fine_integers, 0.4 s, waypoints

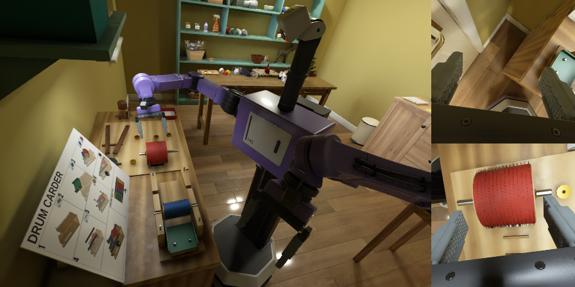R 409 -375 159, 3 40 -92, 93 -34 -12, 94. L 489 270 295, 50 1 -87, 3 -100 0, 94. Base. Camera 754 355 698, -58 -57 -58, -76 64 13
40868,-37526,15936,-23110,-15816,-3630,9356,48936,26955,29511,-30292,-459,-8089,9400,0,0,0

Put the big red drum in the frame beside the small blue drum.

40835,-36201,12845,-23117,-15809,-3627,9356,48945,26964,29503,-30302,-464,-8092,9400,2,0,-1
